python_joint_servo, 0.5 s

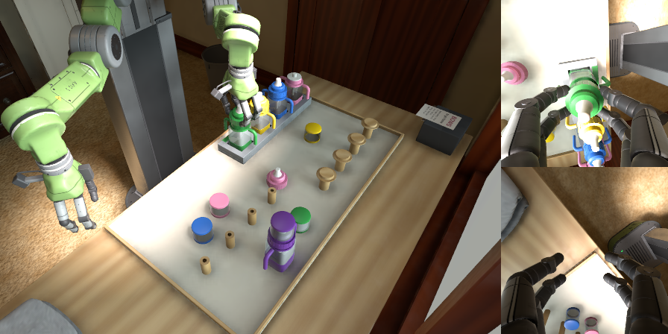R joints 53 -35 83 53 136 125 -59, 294 -486 122, 0 0 -100, -79 62 0, 60, tips 19 -38 147, 18 38 146, -18 38 146, -18 -38 146. L joints -38 -19 69 57 110 159 139, 363 -25 149, -13 10 -99, -98 16 14, 42, tips 19 29 146, 18 -29 146, -18 -28 146, -18 28 146. Torso joints 733. Base. Camera 883 -626 760, -43 54 -72, 78 62 0
right.servo_j([0.932, -0.618, 1.448, 0.918, 2.376, 2.180, -1.034])
right.gripper.move(0.060)
right.move_thumb(0.019, -0.038, 0.147)
right.move_index(0.018, 0.038, 0.146)
right.move_middle(-0.018, 0.038, 0.146)
right.move_ring(-0.018, -0.038, 0.146)
left.servo_j([-0.665, -0.334, 1.206, 1.003, 1.926, 2.776, 2.423])
left.gripper.move(0.042)
left.move_thumb(0.019, 0.029, 0.146)
left.move_index(0.018, -0.029, 0.146)
left.move_middle(-0.018, -0.028, 0.146)
left.move_ring(-0.018, 0.028, 0.146)
torso.move(0.733)
base.move(0.000, 0.000, 0.000)

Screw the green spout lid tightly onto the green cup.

right.servo_j([0.933, -0.619, 1.451, 0.919, 2.374, 2.182, -1.036])
right.gripper.move(0.061)
right.move_thumb(0.019, -0.038, 0.146)
right.move_index(0.018, 0.039, 0.146)
right.move_ring(-0.018, -0.039, 0.146)
left.servo_j([-0.669, -0.363, 1.163, 1.085, 1.945, 2.748, 2.450])
left.gripper.move(0.028)
left.move_thumb(0.018, 0.017, 0.142)
left.move_index(0.018, -0.011, 0.140)
left.move_middle(-0.018, -0.010, 0.141)
left.move_ring(-0.018, 0.011, 0.140)
